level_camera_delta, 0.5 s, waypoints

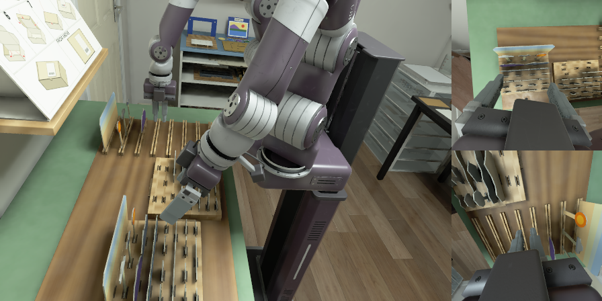R -148 518 875, 0 100 -1, -100 0 -9, 16. L -36 413 417, -45 89 7, 15 0 99, 94. Base. Camera 675, 8 58 81, 99 -13 0

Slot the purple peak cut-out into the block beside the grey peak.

R420531638501500500500 L500500500 B500500500
